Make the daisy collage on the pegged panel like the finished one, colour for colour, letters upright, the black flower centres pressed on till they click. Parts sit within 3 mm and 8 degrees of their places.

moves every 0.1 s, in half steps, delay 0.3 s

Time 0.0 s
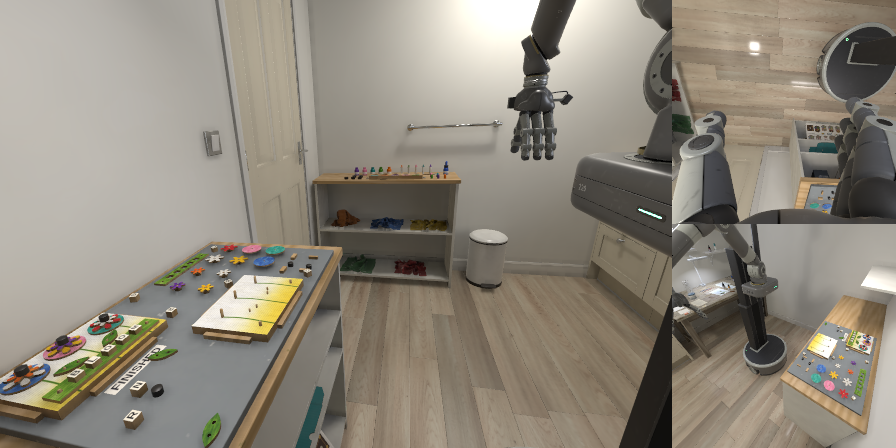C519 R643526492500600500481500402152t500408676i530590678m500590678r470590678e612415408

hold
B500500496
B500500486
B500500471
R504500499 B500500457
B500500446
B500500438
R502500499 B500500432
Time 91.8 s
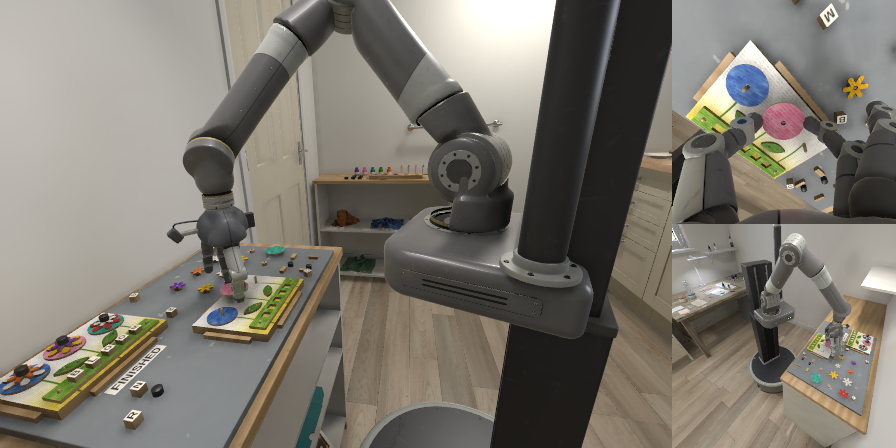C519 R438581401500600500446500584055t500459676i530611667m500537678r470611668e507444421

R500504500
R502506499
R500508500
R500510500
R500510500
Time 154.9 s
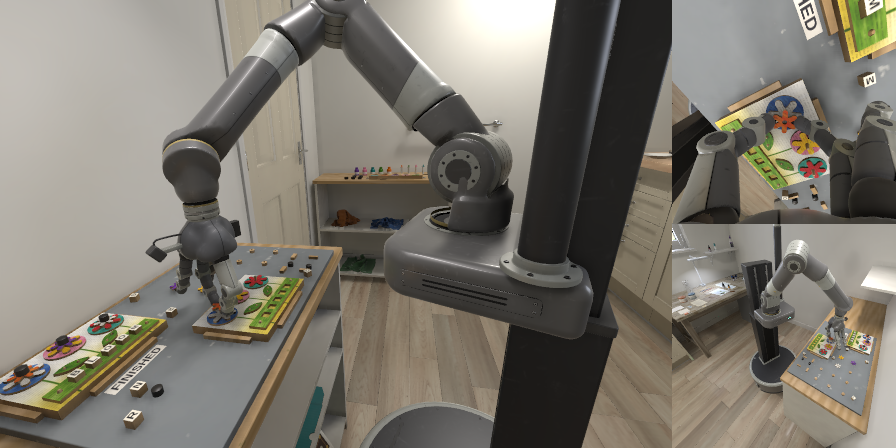C519 R437581385501600500426501567026t500475676i530612667m500524678r470611668e502449424

hold
R499500498
R498502496500502500500
R499504498
R500506500
R500506500
R500506500
R500504500
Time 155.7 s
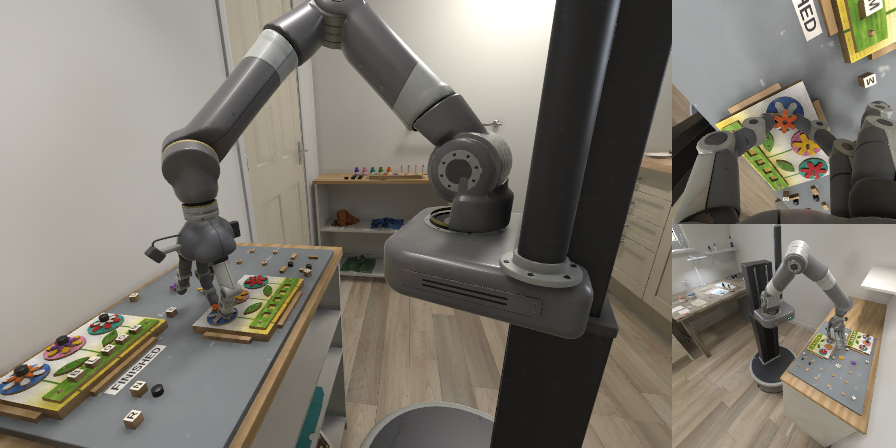C519 R437581384501600500427501568026t500475676i530612667m500524678r470611668e502449424

hold
hold
Rt500502499i500504497m500497499
Rt500501500i500501499m500499500
Rt500499500i500501500m500501500
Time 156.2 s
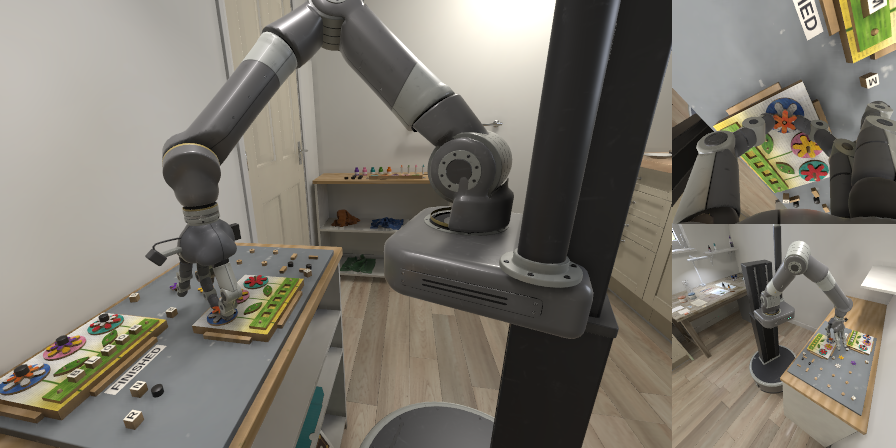C519 R437582384501600500427501568026t500475676i530612667m500524678r470611668e501450424

Rt500498500m500502500
Rt500496500m500504500
Rt500495500i500499501m500505500
Rt500494500i500506495m500506500r500507495
Ri500509493m500505500r500510493
Ri500509492m500504500r500510492
Ri500509493m500501500r500507494
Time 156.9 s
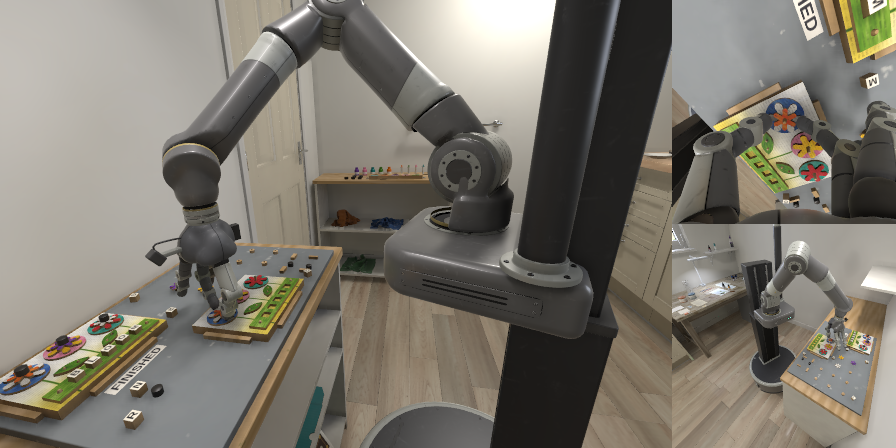C519 R437582384501600500427501568034t500471676i530612667m500528678r470611667e501450424

Ri500505496m500499500
Ri500505496m500498500r500505496
Ri500505496
hold
R501498502
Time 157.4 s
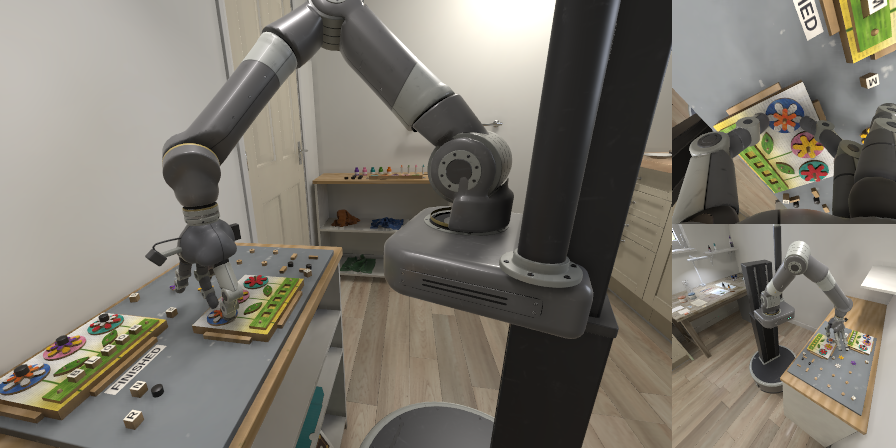C519 R437582384501600500427501568041t500467676i530621661m500532678r470621661e501450424

R495482504
R486464513500502500500
R463462531500510500500
R442472551500520500500e494512516
R421486569500528500500e478528520
